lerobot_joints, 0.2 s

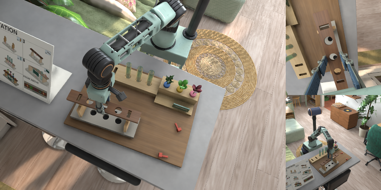R joints -9 36 -37 59 21 90 -114, 596 -105 181, 1 0 -100, 100 4 1, 46. Torso joints 286. Base. Camera 893 77 974, -45 -6 -89, -34 94 10
{"j1.pos": -9.0, "j2.pos": 36.4, "j3.pos": -37.4, "j4.pos": 58.8, "j5.pos": 21.2, "j6.pos": 90.5, "j7.pos": -114.4, "grip.pos": 33, "t1.pos": 286.4, "forward.pos": 0.0, "left.pos": 0.0, "turn_left.pos": 0.0}

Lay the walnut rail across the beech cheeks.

{"j1.pos": -8.9, "j2.pos": 36.8, "j3.pos": -37.4, "j4.pos": 58.5, "j5.pos": 21.2, "j6.pos": 90.9, "j7.pos": -113.9, "grip.pos": 22, "t1.pos": 286.4, "forward.pos": 0.0, "left.pos": 0.0, "turn_left.pos": 0.0}
